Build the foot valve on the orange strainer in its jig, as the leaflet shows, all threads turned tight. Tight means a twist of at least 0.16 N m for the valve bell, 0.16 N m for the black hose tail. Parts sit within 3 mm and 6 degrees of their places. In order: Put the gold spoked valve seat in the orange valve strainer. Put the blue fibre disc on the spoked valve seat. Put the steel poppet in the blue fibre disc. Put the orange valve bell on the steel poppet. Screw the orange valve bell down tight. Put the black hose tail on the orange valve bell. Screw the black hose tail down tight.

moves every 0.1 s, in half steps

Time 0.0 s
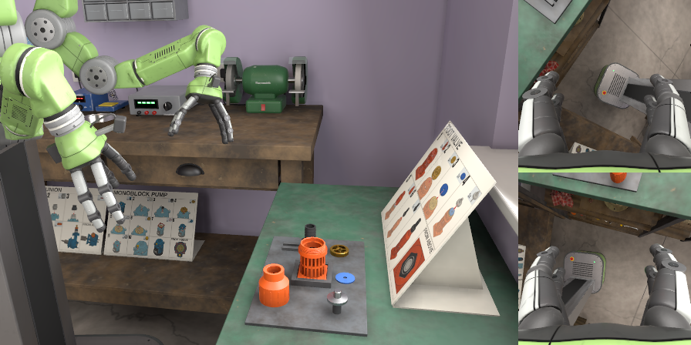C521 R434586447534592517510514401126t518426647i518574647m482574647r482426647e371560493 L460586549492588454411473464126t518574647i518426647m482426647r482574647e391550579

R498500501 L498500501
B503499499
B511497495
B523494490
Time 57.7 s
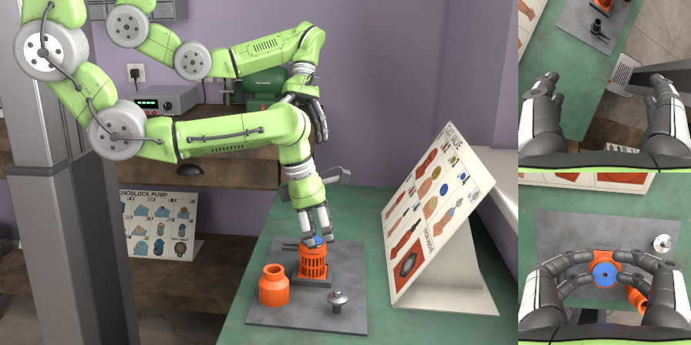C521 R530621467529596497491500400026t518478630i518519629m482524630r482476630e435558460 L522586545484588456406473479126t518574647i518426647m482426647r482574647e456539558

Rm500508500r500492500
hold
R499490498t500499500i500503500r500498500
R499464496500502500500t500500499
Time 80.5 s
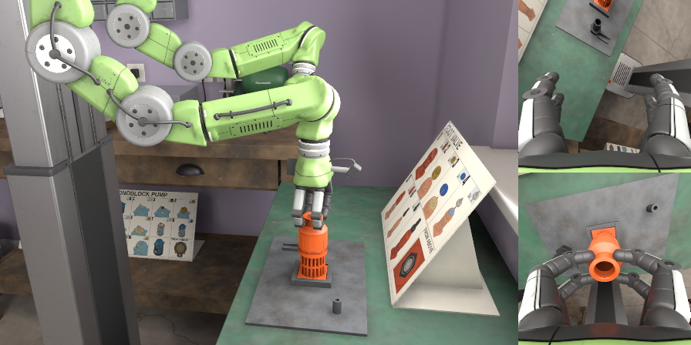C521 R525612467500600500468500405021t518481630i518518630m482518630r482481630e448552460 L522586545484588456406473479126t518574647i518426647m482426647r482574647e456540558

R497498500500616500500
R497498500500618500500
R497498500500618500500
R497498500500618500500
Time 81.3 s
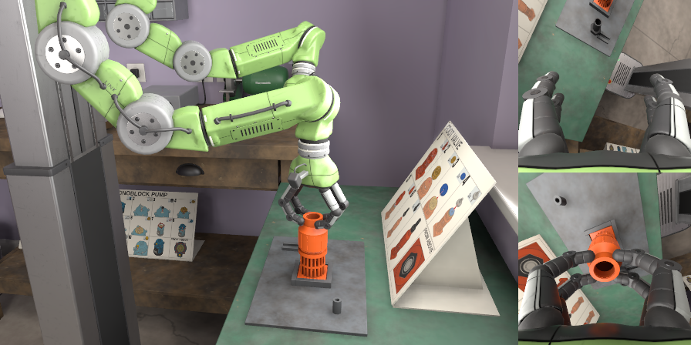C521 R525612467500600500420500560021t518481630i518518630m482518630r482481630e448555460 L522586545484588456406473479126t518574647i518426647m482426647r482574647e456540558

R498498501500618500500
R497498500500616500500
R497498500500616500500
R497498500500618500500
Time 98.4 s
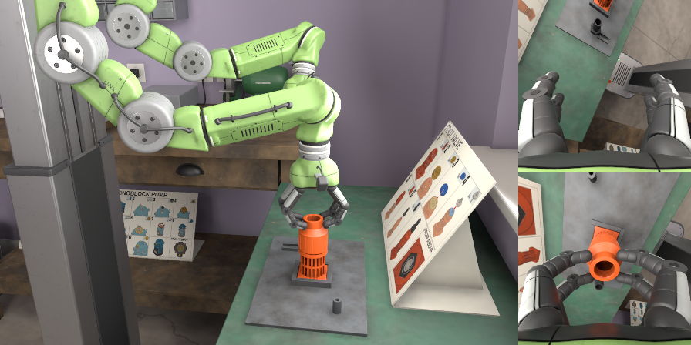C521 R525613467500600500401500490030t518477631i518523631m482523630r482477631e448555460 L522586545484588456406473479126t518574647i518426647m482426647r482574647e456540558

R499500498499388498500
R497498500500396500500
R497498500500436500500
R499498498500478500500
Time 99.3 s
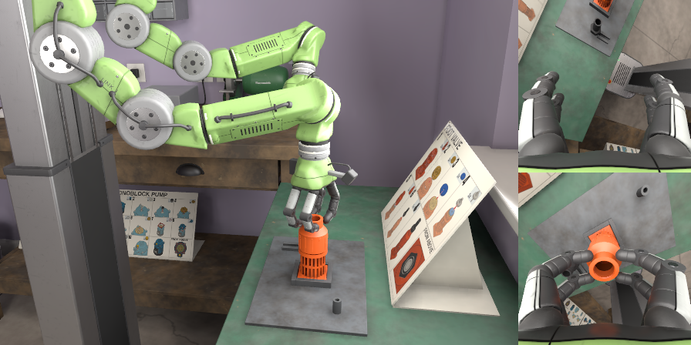C521 R525613467500600500440500420025t518479631i518521631m482522630r482479631e448553461 L522586545484588456406473479126t518574647i518426647m482426647r482574647e456540558

R498498501502510499500t500503500i500495500m500495500r500505500
R497500500500550500500t500498500i500499500m500499500r500501500
R497500500500592500500t500502498i500494497m500495498r500505498
R497500500500610500500t500506496i500489494m500490494r500510494
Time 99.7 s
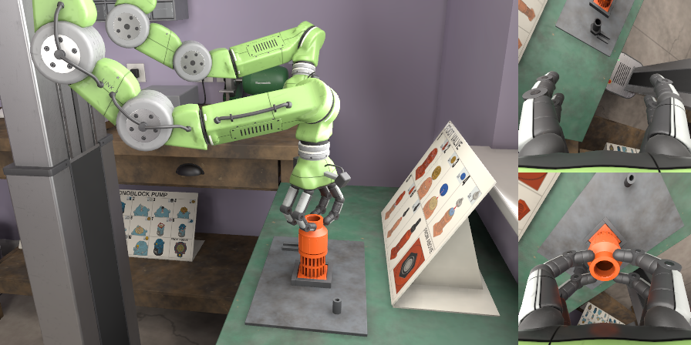C521 R525613467500600500415500447022t518480631i518518631m482519630r482481631e448554460 L521586545484588456406473479126t518574647i518426647m482426647r482574647e456540558

R497500500500614500500t500508495i500486492m500486493r500514492
R498500501500614500500m500487493
R498500501500614500500
R499500498500616500500
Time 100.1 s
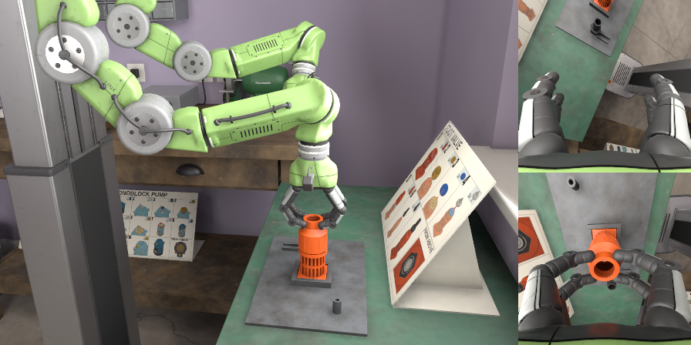C521 R525613467500600500405500531021t518481630i518518630m482518630r482481630e448556461 L521586545484588456406473479126t518574647i518426647m482426647r482574647e456540558

R499500498500614500500
R498498501500614500500
R498498501500614500500
R500500500500614500500
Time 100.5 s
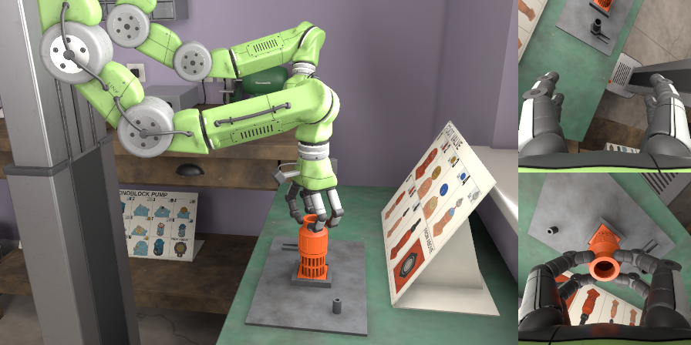C521 R525613467500600500463500593021t518481630i518518630m482518630r482481630e448557461 L522586545484588456406473479126t518574647i518426647m482426647r482574647e456540558

R499500498500614500500
R497500500500614500500
R497500500500616500500
R498500501502616499500
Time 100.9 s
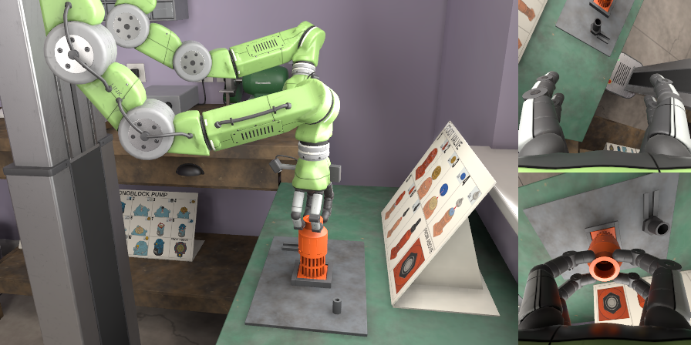C521 R525613467500600499547501588021t518481630i518518630m482518630r482481630e448558461 L521586545484588456406473479126t518574647i518426647m482426647r482574647e456540558

R498500501502610499500
R497500500500584500500
R499500498501556502500
R498498501500542500500
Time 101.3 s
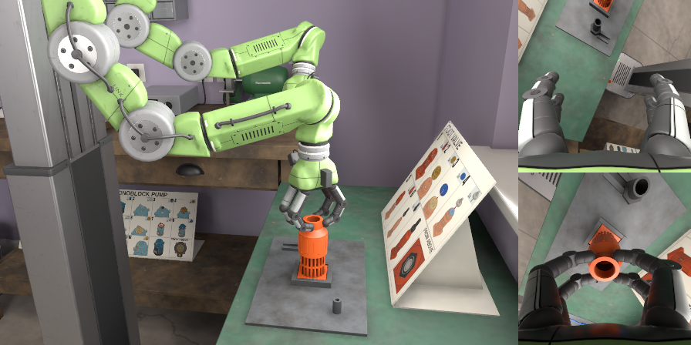C521 R525613467500600500591500542021t518481630i518518630m482518630r482481630e448559461 L521586545484588456406473479126t518574647i518426647m482426647r482574647e456540558

R498498501500538500500t500506497i500488494m500489494r500512494
R498500501502530499500t500505498i500490495m500490496r500510495
R497500500502520499500t500506497i500488494m500489495r500512494
R497500500500514500500t500507497i500487493m500488494r500513494
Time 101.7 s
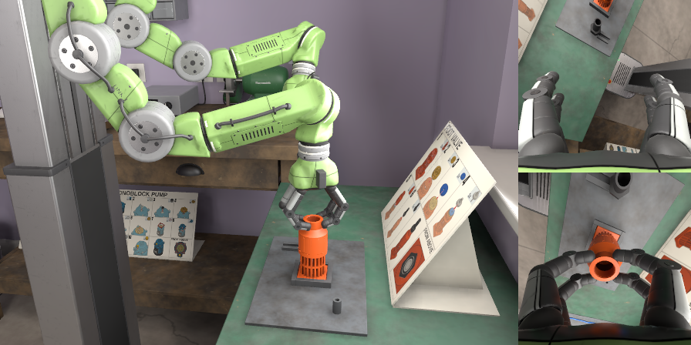C521 R525613467500600500598500521021t518481630i518518631m482518630r482481630e448559461 L521586545484588456406473479126t518574647i518426647m482426647r482574647e456540558

R498500501500514500500t500508496i500486492m500487493r500514493
R498500501500514500500
R497500500500514500500
R497500500500512500500
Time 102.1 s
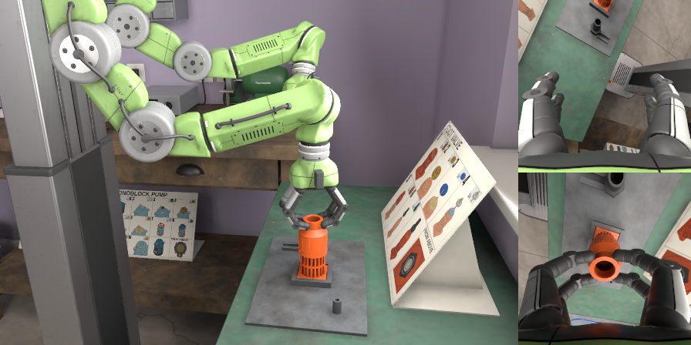C521 R525613467500600500599500511021t518481630i518518630m482519630r482481630e448559461 L521586545484588456406473479126t518574647i518426647m482426647r482574647e456540558

R497500500500508500500
R498498501500506500500
R498498501500506500500
R497500500500506500500
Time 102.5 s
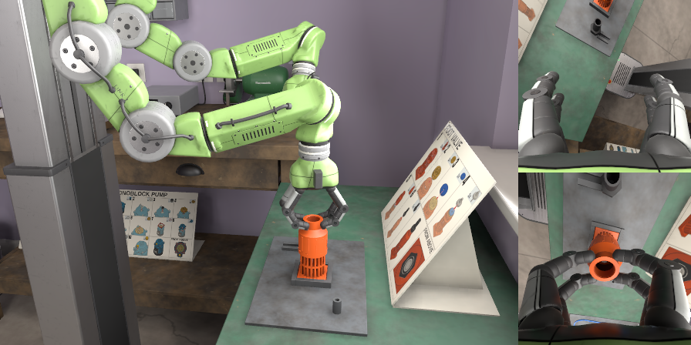C521 R525613467500600500600500507021t518481630i518518630m482518630r482481630e448559461 L522586545484588456406473479126t518574647i518426647m482426647r482574647e456540558

R499500498502506499500
R499500498502506499500
R498498501500506500500
R498498501500506500500
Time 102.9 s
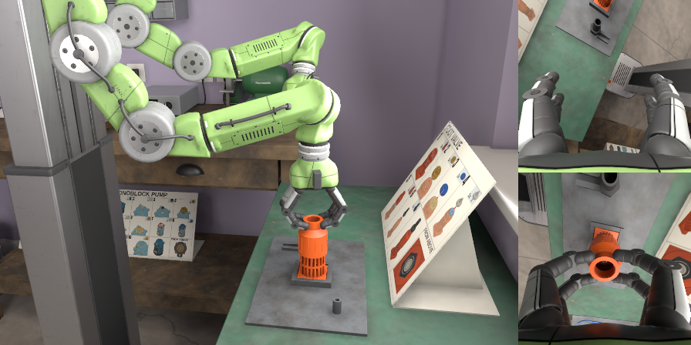C521 R525613467500600500600500504021t518481630i518518630m482519630r482481630e448559461 L521586545484588456406473479126t518574647i518426647m482426647r482574647e456540558

R498498501500508500500
hold
R497500500500506500500
R497500500500510500500
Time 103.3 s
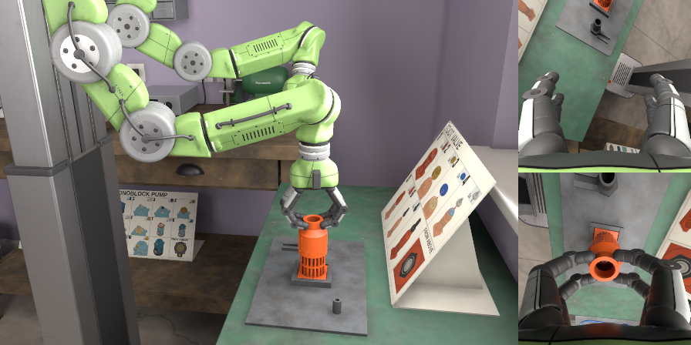C521 R525613467500600500600500500021t518481630i518518630m482519630r482481630e448559461 L522586545484588456406473479126t518574647i518426647m482426647r482574647e456540558

R497498500500514500500
R498498501500516500500
R500500500500516500500
R497498500500496500500
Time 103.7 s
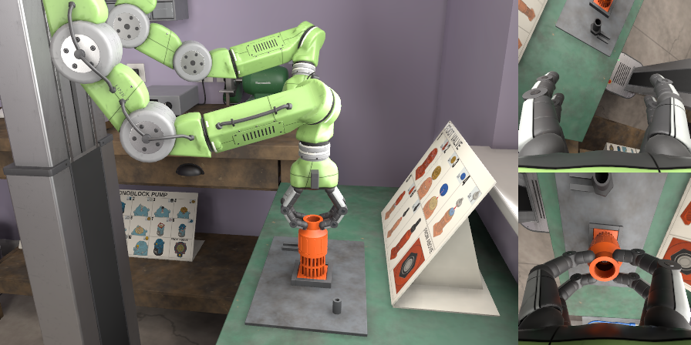C521 R525613467499600500600501493021t518481630i518518630m482518630r482481630e449559461 L522586545484588456406473479126t518574647i518426647m482426647r482574647e456540558

hold
hold
hold
hold
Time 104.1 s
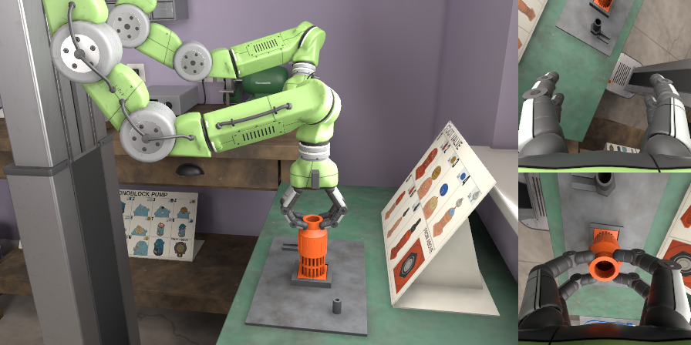C521 R525613467499600500600501496021t518481630i518518630m482518630r482481630e448559461 L522586545484588456406473479126t518574647i518426647m482426647r482574647e456540558

Rt500505498i500491496m500492496r500509496
R499498498500502500500t500501500i500498500m500498500r500502500
Rt500499500i500501500m500501500r500499500
R498494501500496500500t500498500i500502500m500502500r500498500
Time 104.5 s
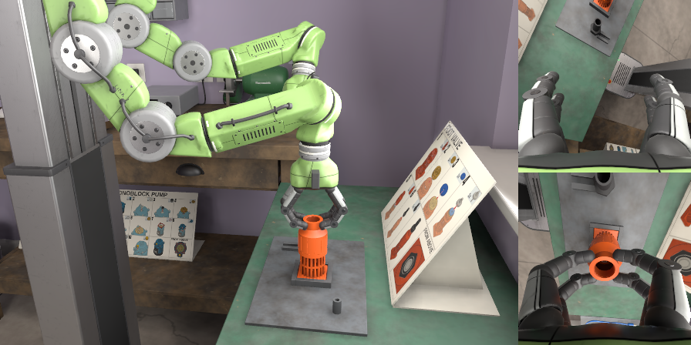C521 R525613467499600500600501495022t518480630i518519631m482519630r482481631e449559461 L521586545484588456406473479126t518574647i518426647m482426647r482574647e456540558

R498470501499464498500t500497500i500503500m500503500r500497500
R498442501500428497500t500497500i500503500m500503500r500497500
R496424508500410500500t500496500i500505500m500505500r500495500
R497416520500404500500
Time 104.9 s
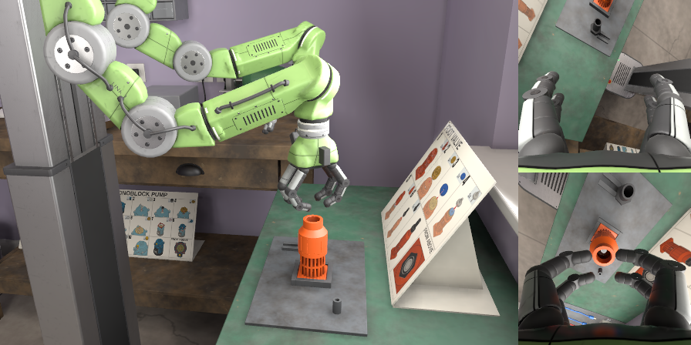C521 R525600469501600500588500547031t518476630i518523631m482523630r482477631e449557461 L521586545484588456406473479126t518574647i518426647m482426647r482574647e456540558

R501424537501402502500
R503440553500402503500i500502500
R502468572498402501500m500501500
R503494583500402500500
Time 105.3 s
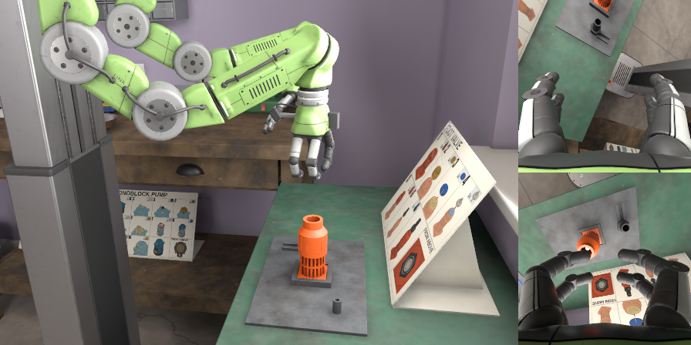C521 R525590482500600500533500595034t518475630i518525631m482525630r482475631e453550465 L522586545484588456406473479126t518574647i518426647m482426647r482574647e456540558

R503524573500404500500
R503550556500404500500
R501570537502404499500
R499584526503404500500
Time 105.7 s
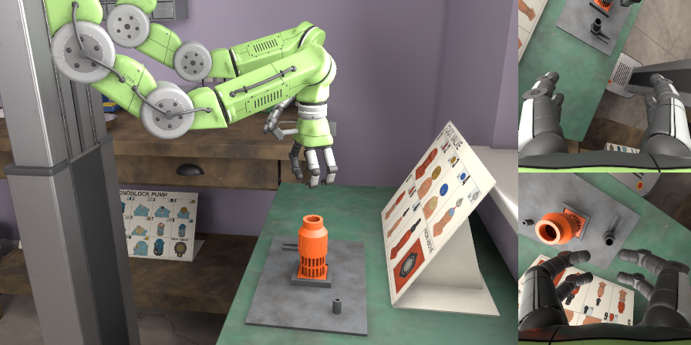C521 R527602493500600499460501592035t518475630i518526631m482525630r482475631e455551469 L522586545484588456406473479126t518574647i518426647m482426647r482574647e456540558

R498592517502404499500
R497596510502406499500
R496590505502416499500
R498576501502432496500
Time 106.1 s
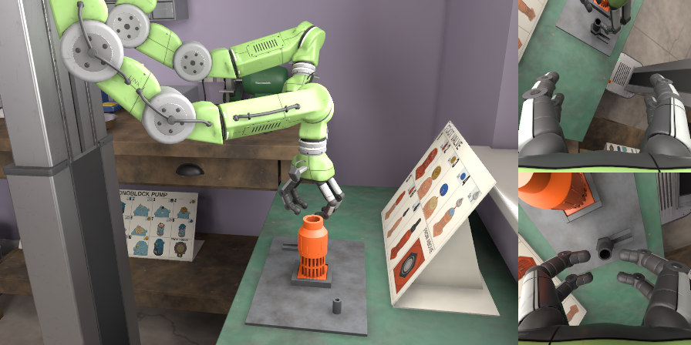C521 R527622496499600499412499547035t518475630i518526631m482525630r482475631e455554470 L522586545484588456406473479126t518574647i518426647m482426647r482574647e456540558

R497544500502462496500
R498514497
R498500497502498499500
hold
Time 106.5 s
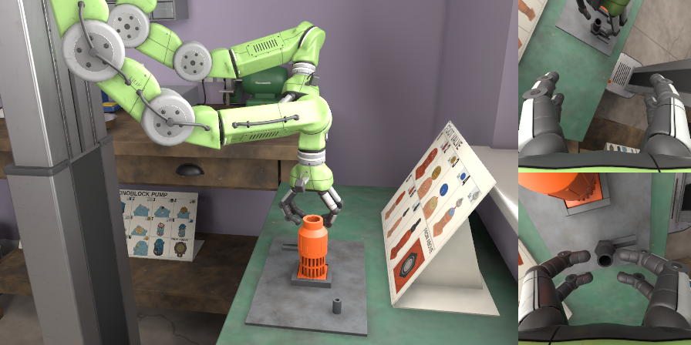C521 R527626496500600500407500537035t518475630i518526631m482525630r482475631e454555470 L521586545484588456406473479126t518574647i518426647m482426647r482574647e456540558

hold
R499520498500498500500
R497540500500494500500
R496548498
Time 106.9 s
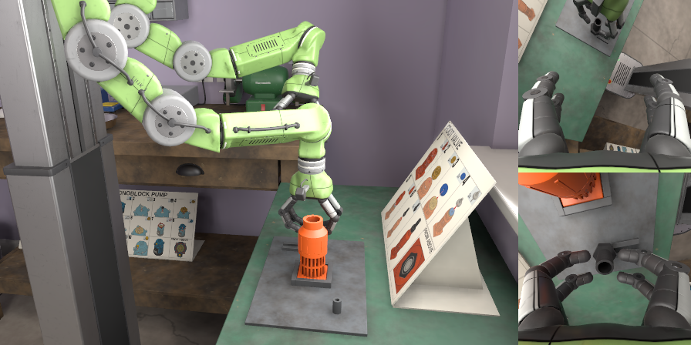C521 R526632496500600500406500535035t518475630i518526631m482525630r482475631e455555470 L522586545484588456406473479126t518574647i518426647m482426647r482574647e456540558

R499546498500498497500
R496542498
R497528500
R497514500
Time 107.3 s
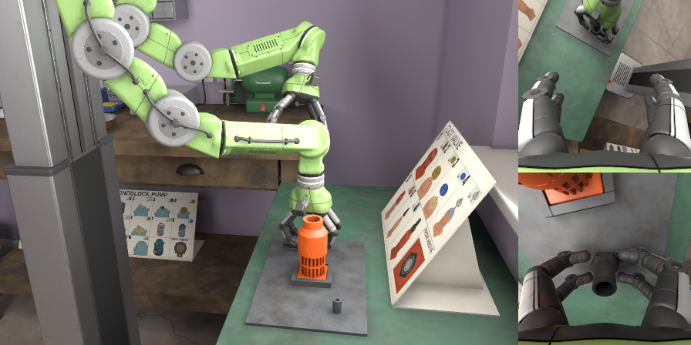C521 R526639496500600500406500534035t518475630i518526631m482525630r482475631e456555470 L522586545484588456406473479126t518574647i518426647m482426647r482574647e456540558

hold
hold
hold
Rt500505500i500495500m500495500r500505500
Rm500490500
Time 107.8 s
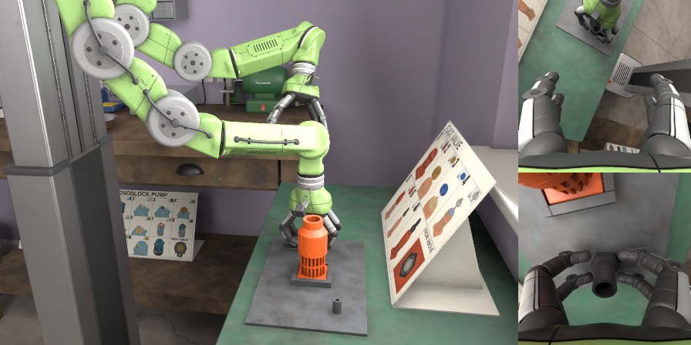C521 R526640496501600500406501534030t518477630i518524631m482523630r482477631e456555470 L522586545484588456406473479126t518574647i518426647m482426647r482574647e456540558

Ri500495500m500495500r500505500
Rt500502500i500495500m500495500r500505500
Rt500502500i500495500m500497500r500505500
Rt500502500i500495500
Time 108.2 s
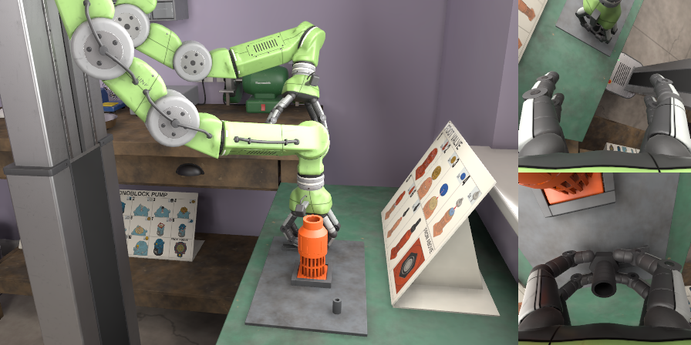C521 R526640496501600500406501534022t518480631i518518631m482517631r482482631e456555470 L522586545484588456406473479126t518574647i518426647m482426647r482574647e456540558

Rt500503500i500499500m500499500r500501500
Rt500501499i500497498m500497498r500504498
Rt500504497i500491495m500491495r500509495
Rt500507495i500485492m500486492r500514492
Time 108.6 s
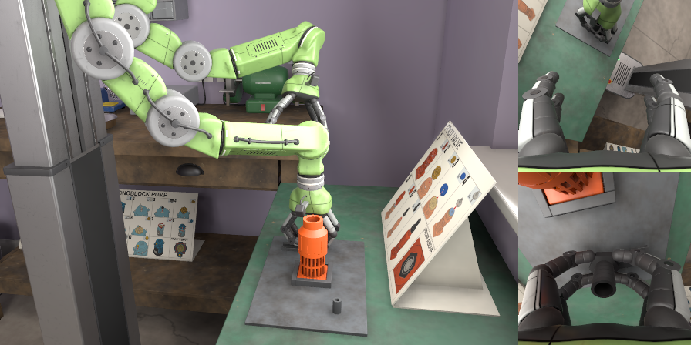C521 R526640496501600500406501534021t518481630i518518631m482517630r482482631e456555470 L522586545484588456406473479126t518574647i518426647m482426647r482574647e456540558

R499496498t500508495i500485492m500485492r500516491
R499490498
R499468498500498500500
R498438497500496500500r500515492
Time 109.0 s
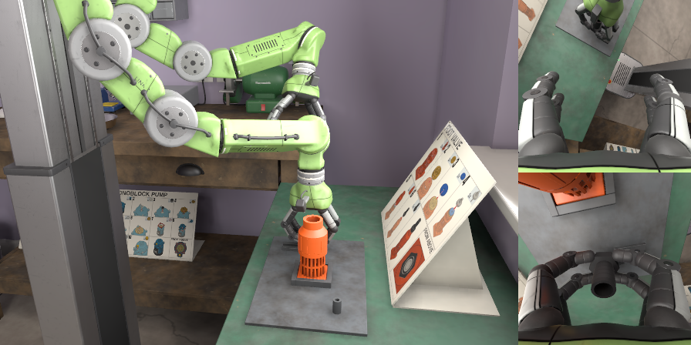C521 R527635495501600500406501533021t518481630i518518631m482517630r482482631e455555470 L522586545484588456406473479126t518574647i518426647m482426647r482574647e456540558

R497412492501488502500
R496398488501476502500
R497396482500456500500
R498398471498434501500
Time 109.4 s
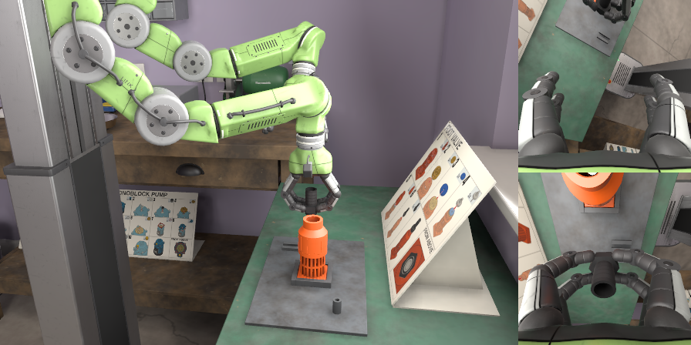C521 R526613492501600501400501508021t518481630i518518631m482517630r482482631e452554468 L521586545484588456406473479126t518574647i518426647m482426647r482574647e456540558

R496418462498416501500
R496440458498404501500
R496464455497398502500
R496482455498398501500
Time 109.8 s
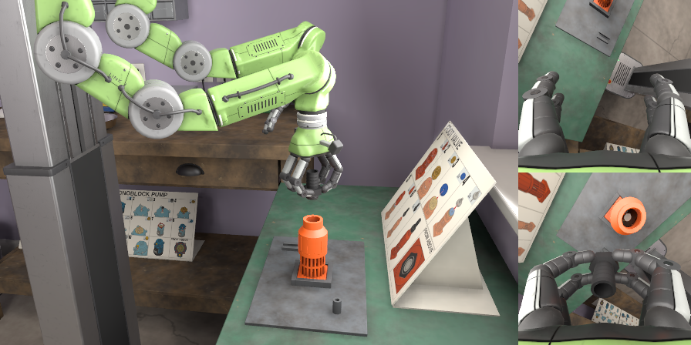C521 R526602483501600500420501440021t518481630i518517631m482517630r482482631e451550465 L522586545484588456406473479126t518574647i518426647m482426647r482574647e456540558

R494492456498400501500
R496496458498400501500
R496500458500400500500
R496502458500398500500
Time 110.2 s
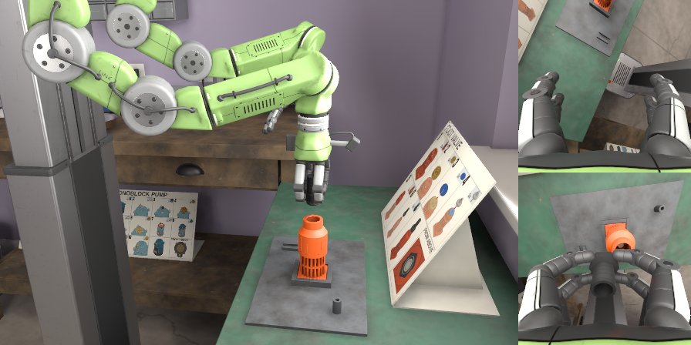C521 R525602474500600501484501401021t518481630i518517631m482517630r482482631e449547463 L522586545484588456406473479126t518574647i518426647m482426647r482574647e456540558

R496504458500400500500
R497508460499406498500
R495510471499430498500
R496504485500466500500e499486496 Le502502499
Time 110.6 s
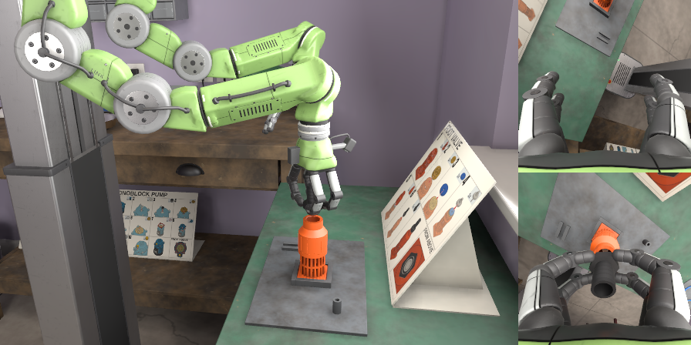C521 R524603467500600501542501409021t518481630i518517631m482517630r482482631e448546460 L521586545484588456406473479126t518574647i518426647m482426647r482574647e456540558

hold
hold
hold
R498506501e501514502
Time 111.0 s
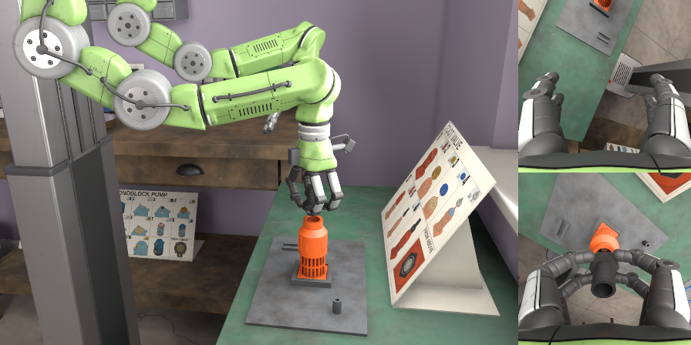C521 R524604467500600501543501410021t518481630i518517631m482517630r482482631e448544460 L522586545484588456406473479126t518574647i518426647m482426647r482574647e456540558

R498512501499500498500
R498514501
R498514501
hold
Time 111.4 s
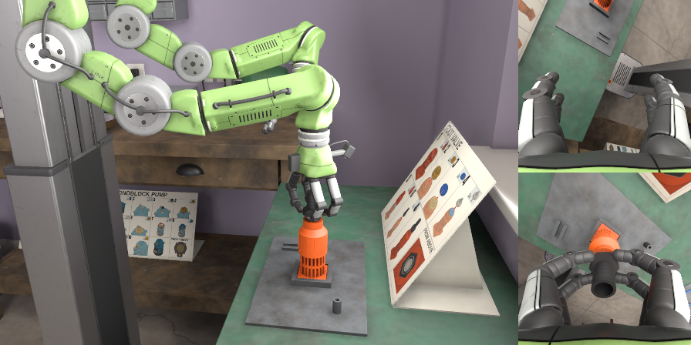C521 R525607467500600500543500410021t518481630i518517631m482517630r482482631e447547460 L521586545484588456406473479126t518574647i518426647m482426647r482574647e456540558

hold
R499502498500550500500
R499502498500600500500
R498502501499616498500
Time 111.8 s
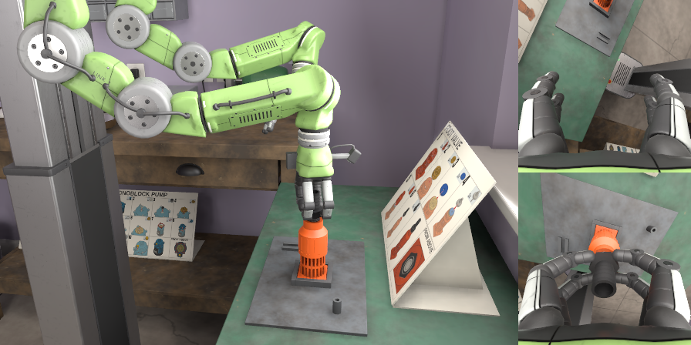C521 R525607467500600500497500400021t518481630i518517631m482517630r482482631e448548460 L521586545484588456406473479126t518574647i518426647m482426647r482574647e456540558

R498502501499618498500
R499502498500618500500
R499502498500620500500
R499502498499618498500
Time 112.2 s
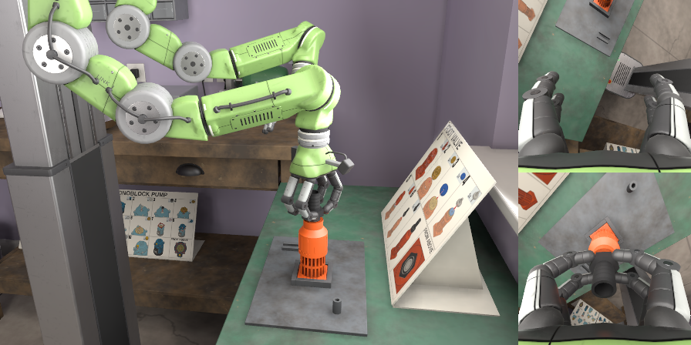C521 R524607467500600500421500439021t518481630i518517631m482517630r482482631e448550461 L521586545484588456406473479126t518574647i518426647m482426647r482574647e456540558

R499502498499618498500
R499502498500618500500
R499502498500618500500
R499502498500618500500
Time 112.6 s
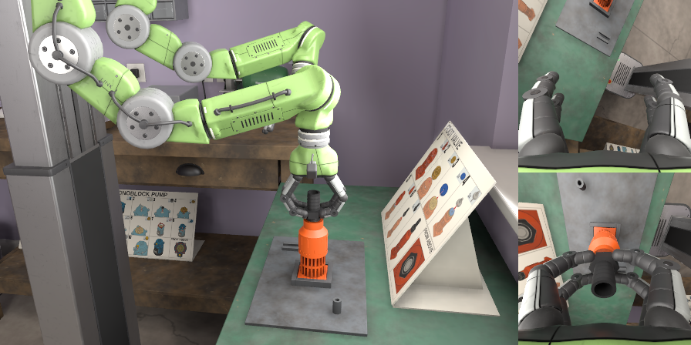C521 R525607467500600500401500512021t518481630i518517631m482517630r482482631e448553461 L521586545484588456406473479126t518574647i518426647m482426647r482574647e456540558

R499502498500618500500
R499502498499618498500
R498502497499618498500
R496502498500618500500
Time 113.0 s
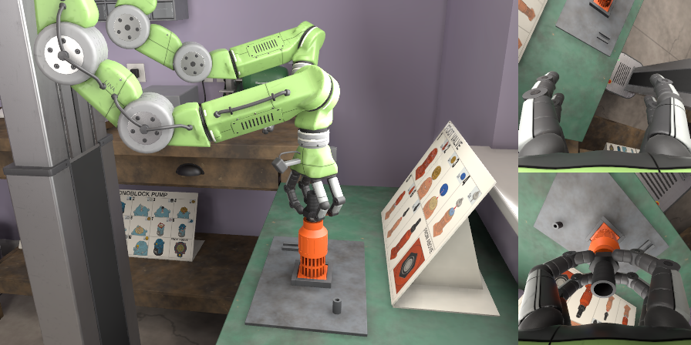C521 R525607467501600499457501590021t518481630i518517631m482517630r482482631e448555461 L521586545484588456406473479126t518574647i518426647m482426647r482574647e456540558

R497502500500618500500
R497502500500618500500
R496502498502616499500
R496502498502618499500
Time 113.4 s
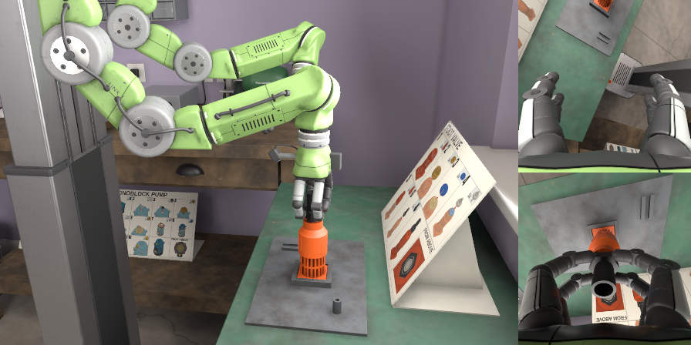C521 R525607467501600500543500590021t518481630i518517631m482517630r482482631e448557461 L522586545484588456406473479126t518574647i518426647m482426647r482574647e456540558

R497502500500618500500
R497502500500618500500
R497502500502618499500
R497502500502616499500
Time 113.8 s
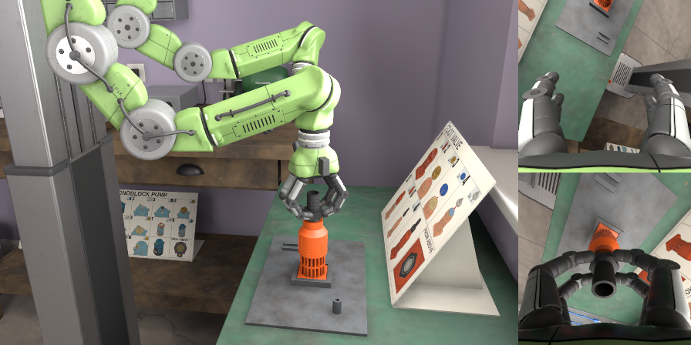C521 R525607467501600499597500523021t518480630i518517631m482517630r482482631e449558461 L521586545484588456406473479126t518574647i518426647m482426647r482574647e456540558

R497502500500608500500
R497502500500568500500
hold
hold
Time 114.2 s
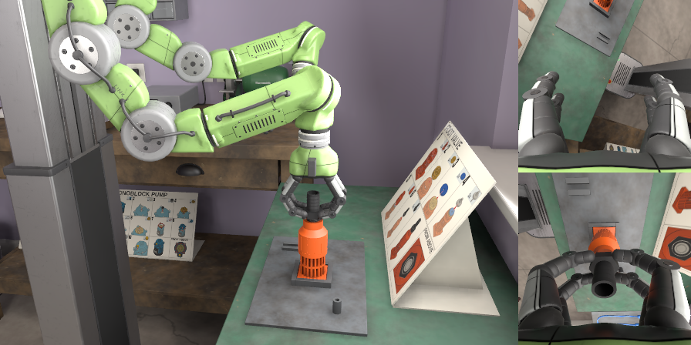C521 R525607467500600499598500482021t518480630i518517631m482517630r482482631e449559461 L521586545484588456406473479126t518574647i518426647m482426647r482574647e456540558

R496502501500500500500
hold
hold
R497498500500500500500
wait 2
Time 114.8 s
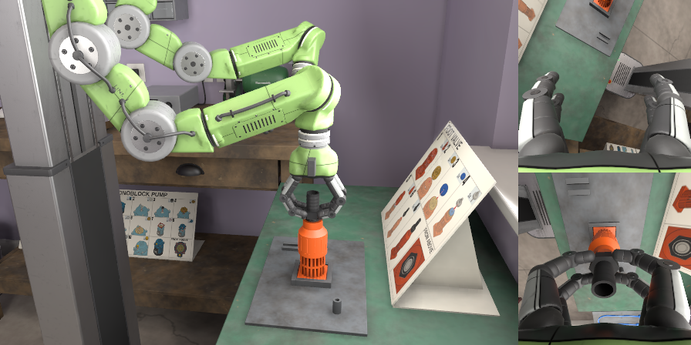C521 R525607467500600499598500481021t518480630i518517631m482517630r482482631e449559461 L522586545484588456406473479126t518574647i518426647m482426647r482574647e456540558

hold
R498500501t500507497i500487494m500487494r500514493
R498502501t500503499i500494498m500494498r500506498
Rt500499500i500501500m500501500r500500501
Rr500499500
Rt500498500i500502500m500502500r500498500
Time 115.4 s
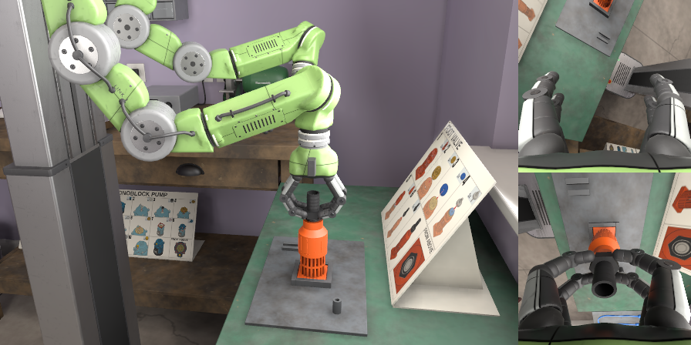C521 R525607467500600499598500481022t518480630i518518631m482518631r482482631e449559461 L521586545484588456406473479126t518574647i518426647m482426647r482574647e456540558

R497502500500494500500t500497500i500503500m500503500r500497500
R497500500500454500500t500495500i500505500m500506500r500494500
R497498500500408500500t500495500i500507500m500507500r500493500
R497498500500388500500
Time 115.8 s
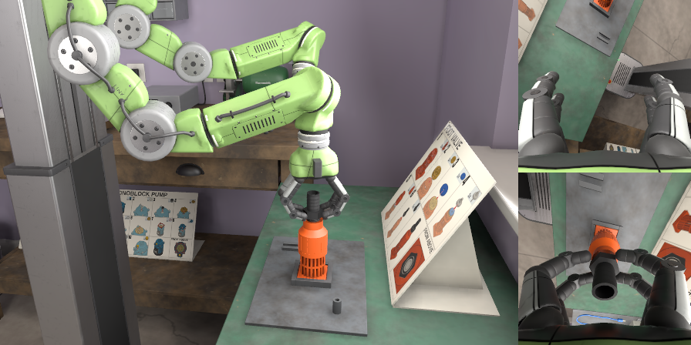C521 R525608467500600499599500516031t518475630i518523631m482523631r482476631e449559461 L522586545484588456406473479126t518574647i518426647m482426647r482574647e456540558

R497498500500386500500
R499498498501384502500
R500498500501384502500
R500500500500384500500
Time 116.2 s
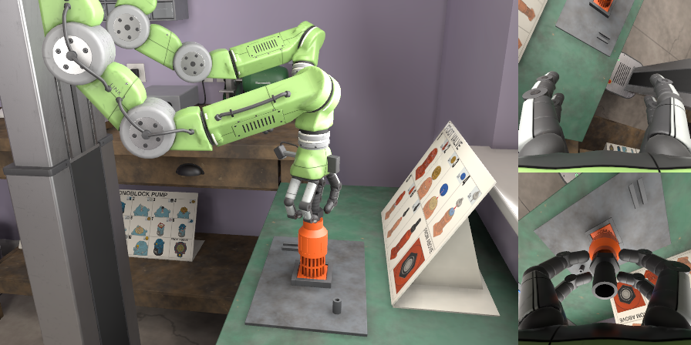C521 R525608467500600500551500586036t518473630i518526631m482526631r482473631e449557461 L521586545484588456406473479126t518574647i518426647m482426647r482574647e456540558

R497500500500384500500
R497498500500386500500
R497498500500386500500
R497500500500384500500
